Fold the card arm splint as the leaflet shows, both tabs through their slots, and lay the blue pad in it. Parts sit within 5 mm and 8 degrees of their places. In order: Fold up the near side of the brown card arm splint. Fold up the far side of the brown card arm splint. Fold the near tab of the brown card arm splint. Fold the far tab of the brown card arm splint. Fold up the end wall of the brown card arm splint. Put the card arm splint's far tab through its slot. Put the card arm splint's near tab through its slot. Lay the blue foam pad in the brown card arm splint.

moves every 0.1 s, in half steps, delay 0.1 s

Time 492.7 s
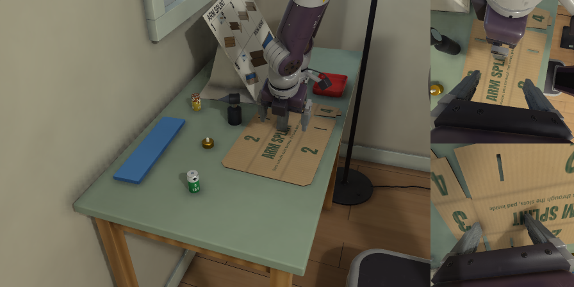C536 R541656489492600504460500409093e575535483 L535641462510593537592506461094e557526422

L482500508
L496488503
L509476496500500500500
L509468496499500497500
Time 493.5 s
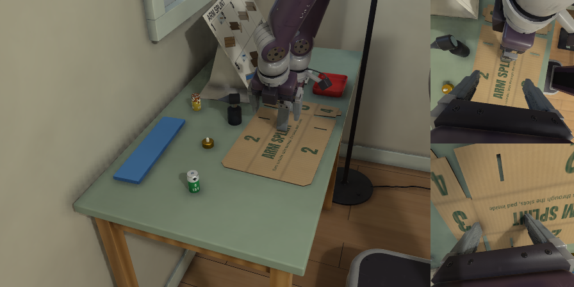C536 R541656489491600504460500408093e575535483 L530635464512593535592503461094e556525422

L454556518499500497500
L468568512
L480572507501500498500
L491554504
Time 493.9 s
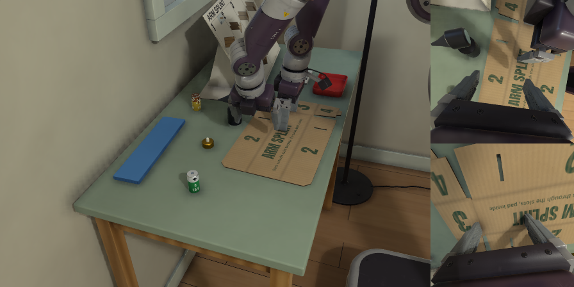C536 R541656489492600504460500408093e575535483 L520646469514593534592500461094e549539425

L497532501
L500520500
L500514500
hold
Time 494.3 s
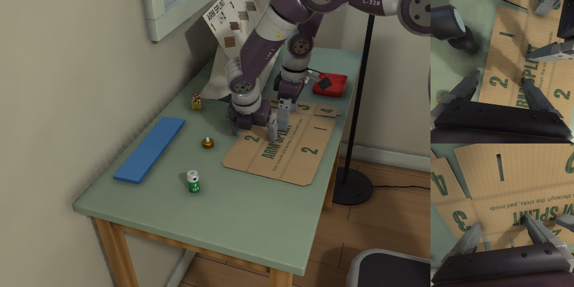C536 R541656489491600504460500408093e575535483 L518655469515593535592500461094e546548426

hold
hold
R504520500504500497500 L500494500
R502520501 L505482498
R500520500504502497500 L532474488503500504500
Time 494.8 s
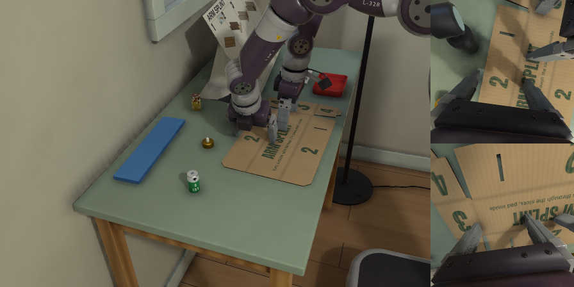C536 R541656489491600504460500408093e575535483 L518655469515593535592500461094e546548426

L561478476503502506500
L572484471503502506500
L574490467502502505500
L574494467502504505500
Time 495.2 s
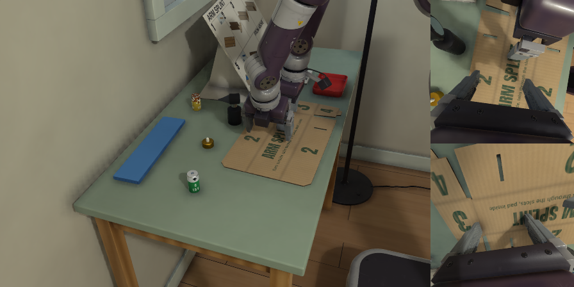C536 R541656489492600504460500408093e575535483 L529650465511592537592505460094e552537425

L576498468502504505500
L576504468503502504500
L568512471503502504500
L540520481e518510496
